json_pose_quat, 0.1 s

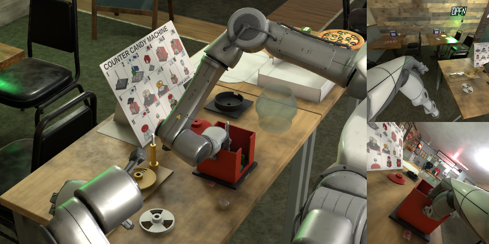R 545 -176 97, 3 -42 -91, 6 -91 42, 0, tips 17 42 134, 26 57 135, 6 56 136, -11 57 131. L 443 449 392, 8 -54 -84, -99 -14 0, 104, tips 9 10 133, 25 -112 135, 6 -113 135, -11 -113 131. Base. Camera -109 1046 1092, 45 -71 -54, -85 -53 0
{"right": {"position": [0.545, -0.176, 0.097], "rotation": [0.215, 0.976, 0.031, 0.010], "gripper": 0.000, "thumb": [0.017, 0.042, 0.134], "index": [0.026, 0.057, 0.135], "middle": [0.006, 0.056, 0.136], "ring": [-0.011, 0.057, 0.131]}, "left": {"position": [0.443, 0.449, 0.392], "rotation": [0.186, 0.723, -0.629, 0.215], "gripper": 0.104, "thumb": [0.009, 0.010, 0.133], "index": [0.025, -0.112, 0.135], "middle": [0.006, -0.113, 0.135], "ring": [-0.011, -0.113, 0.131]}, "base": [0.000, 0.000, 0.000]}

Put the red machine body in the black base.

{"right": {"position": [0.545, -0.176, 0.095], "rotation": [0.218, 0.975, 0.032, 0.011], "thumb": [0.016, 0.070, 0.122], "index": [0.021, 0.041, 0.127], "middle": [0.006, 0.048, 0.132], "ring": [-0.011, 0.051, 0.128]}}
